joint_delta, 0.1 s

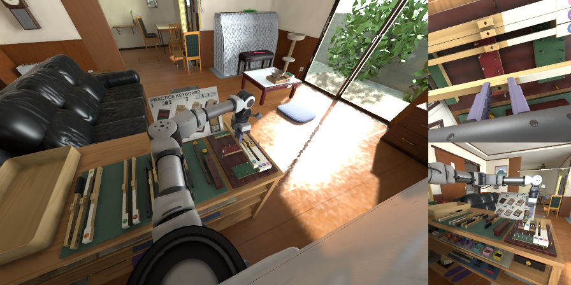R joints -4 90 90 83 90 90 13, 709 -351 136, 0 1 -100, -100 1 0, 28. Torso joints 637. Base. Camera 245 -30 670, 65 -25 -72, -37 -93 0

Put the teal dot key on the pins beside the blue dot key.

R537487512462514482502472 B500500500
